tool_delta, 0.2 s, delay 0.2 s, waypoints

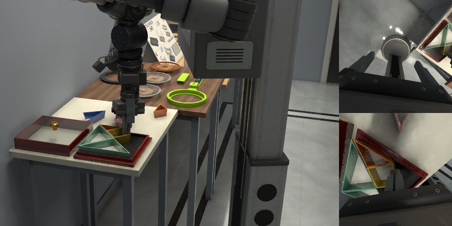R -139 779 1653, -9 99 -5, 86 10 50, 2. L -97 537 1281, 0 100 0, -10 0 99, 110. Camera 821, 1 39 92, 100 -2 0

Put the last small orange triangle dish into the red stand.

R500500501500500500516 L500500500
